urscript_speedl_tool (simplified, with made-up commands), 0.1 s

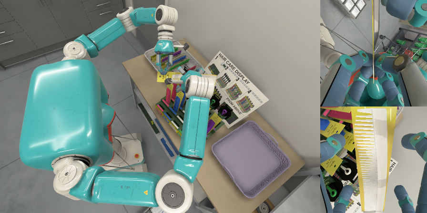R 137 528 410, 4 71 70, 73 -50 46, 88, tips 0 -51 123, 50 0 123, 0 51 123, -50 0 123. L 35 527 444, -1 70 -71, 71 -50 -51, 0, tips 0 6 122, 6 0 122, 0 -6 122, -6 0 123. Base. Camera 981, 3 89 46, 100 -4 0

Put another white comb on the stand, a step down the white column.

right: speedl(in_tool([0.001, -0.003, 0.045, 0.00, -0.02, 0.05]), a=5)
right: rq_move(85)
right: set_thumb([0.000, 0.031, 0.000])
right: set_index([-0.026, 0.000, 0.000])
right: set_middle([0.000, -0.033, 0.000])
right: set_ring([0.027, 0.000, 0.000])
left: speedl(in_tool([0.000, 0.000, 0.000, 0.00, 0.00, 0.00]), a=5)
left: rq_move(255)
left: set_thumb([0.000, 0.010, 0.011])
left: set_index([0.000, 0.000, 0.000])
left: set_middle([0.000, 0.000, 0.000])
left: set_ring([0.010, 0.000, -0.010])
set_base([0.000, 0.000, 0.00])
